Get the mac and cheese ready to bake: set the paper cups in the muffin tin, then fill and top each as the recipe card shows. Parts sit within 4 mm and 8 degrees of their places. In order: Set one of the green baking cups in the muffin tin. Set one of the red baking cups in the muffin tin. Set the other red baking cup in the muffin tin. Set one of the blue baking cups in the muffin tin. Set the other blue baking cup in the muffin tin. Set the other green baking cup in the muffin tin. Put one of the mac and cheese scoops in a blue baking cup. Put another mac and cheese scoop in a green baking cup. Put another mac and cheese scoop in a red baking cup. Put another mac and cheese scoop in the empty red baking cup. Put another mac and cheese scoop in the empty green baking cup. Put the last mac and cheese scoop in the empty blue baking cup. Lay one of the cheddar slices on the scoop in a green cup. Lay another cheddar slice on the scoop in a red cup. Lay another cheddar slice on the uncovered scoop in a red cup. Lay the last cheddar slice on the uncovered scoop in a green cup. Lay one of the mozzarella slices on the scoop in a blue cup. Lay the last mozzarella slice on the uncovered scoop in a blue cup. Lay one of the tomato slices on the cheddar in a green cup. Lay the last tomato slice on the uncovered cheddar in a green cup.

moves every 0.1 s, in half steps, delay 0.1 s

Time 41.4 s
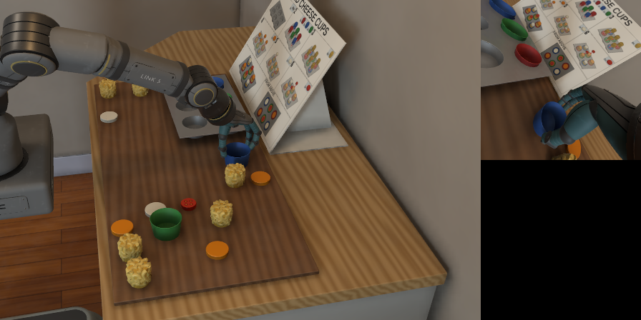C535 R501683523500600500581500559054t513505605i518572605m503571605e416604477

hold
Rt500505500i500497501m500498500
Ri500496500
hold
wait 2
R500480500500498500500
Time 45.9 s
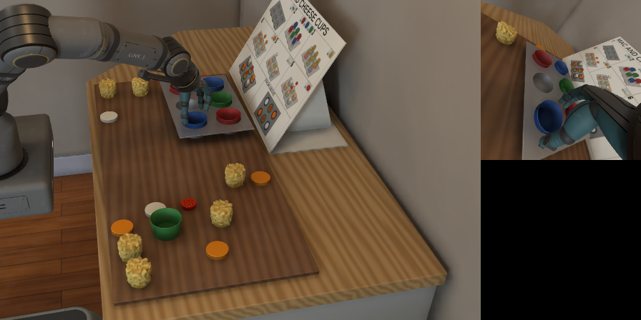C535 R477679552500600500547500588066t513500605i518579605m504579605e413600477

R487488377500532500500
R488494375500536500500
R487498377500538500500
R489500377499540502500
R489500379499540502500e431488486
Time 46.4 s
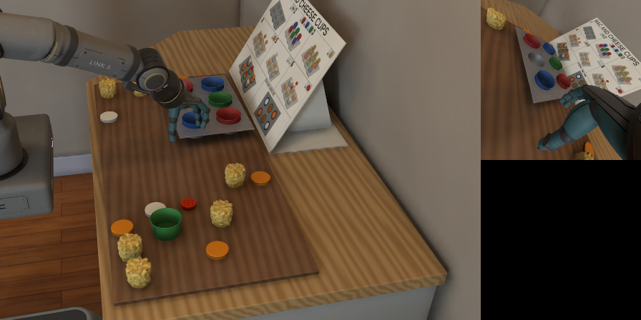C535 R474675524501600500568499574071t513497605i517581605m504580605e396595469

R489500379498540501500e436490491
R489500379498540501500
R489500379498540499500
R488498379500538500500
R490500381500534500500
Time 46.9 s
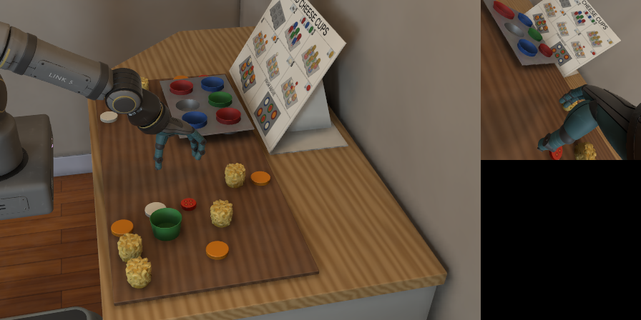C535 R471675497500600500587500549071t513497605i517581605m504581605e382593466

R490500388499530502500
R493502401498524501500
R493504416498516501500
R495504433500510500500
R494506445500504500500
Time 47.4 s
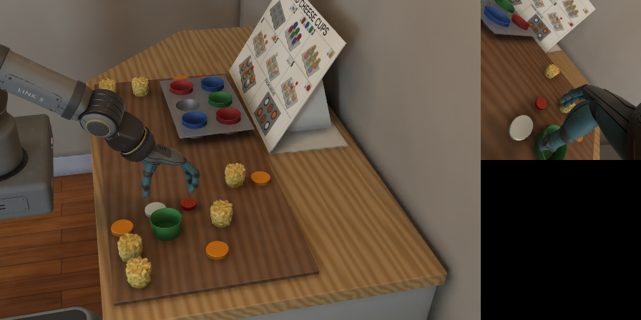C535 R469675474500600500595500530071t513497605i517581605m504581605e374594464

R498508462
R498510475
hold
hold
hold
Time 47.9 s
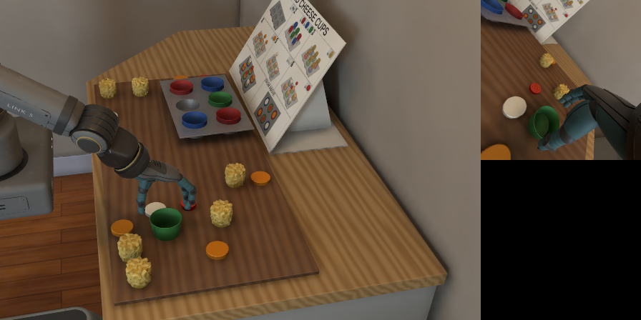C535 R468677465500600500596500528071t513497605i517581605m504581605e373597461

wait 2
R502514501
R502530501t500502500i500497500m500497500
R502538501t500508500i500492500m500491500
R502532501t500511500i500488500m500488500
R502522501t500511500i500489500m500489500
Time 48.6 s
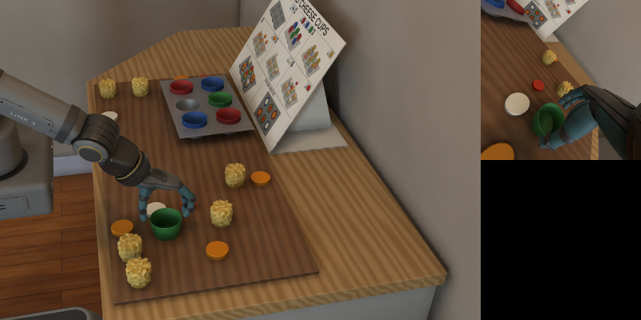C535 R468682465500600500596500528061t513502605i517575605m504575605e374598460

Rt500509500i500496500m500495500
Rt500502500i500499500m500501500
R500504500t501504500i500498500m500499500
hold
Rt500504500i500497500m500498500
Rt500504500i500496500m500498500
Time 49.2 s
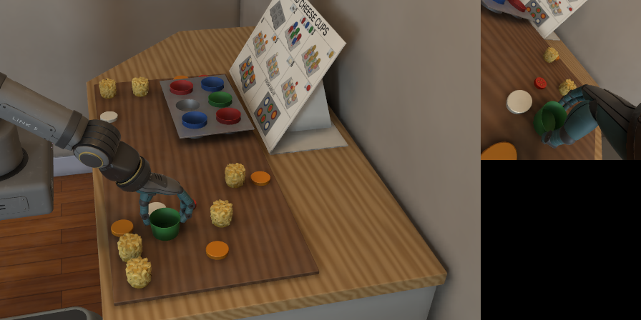C535 R468684465500600500596500528052t513506605i518571605m504570605e375599459

hold
Rm500498500
R502498501
R501482502
R502462509
R502444538500494500500
R504438569500486500500
R504450600500478500500
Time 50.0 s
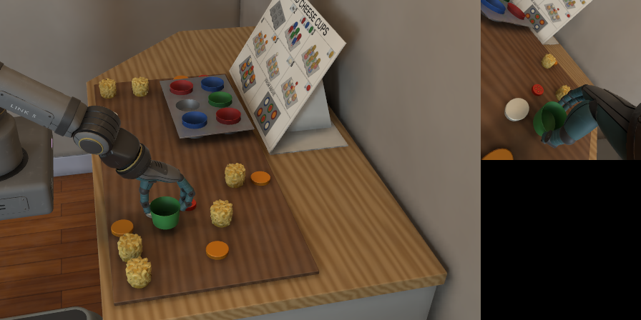C535 R468677469500600500595500530051t513506605i518570605m504569605e374597461

R504468617500472500500t500505500i500497500m500498500
R504484625500468500500
R504494627502466501500
R504498627502464501500i500496500e541502501
R504500625502462501500e548504500
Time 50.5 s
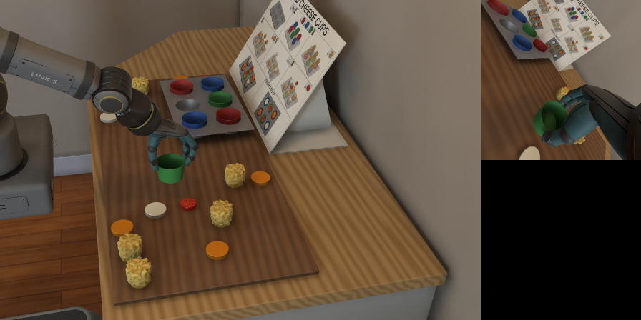C535 R469671495500600499586500550050t513507605i518570605m503569605e377593466

R506500626500460500500e557506503
R506500628500460500500e564506509
R506500628500460500500
R504500627502462501500
R504500625502462501500
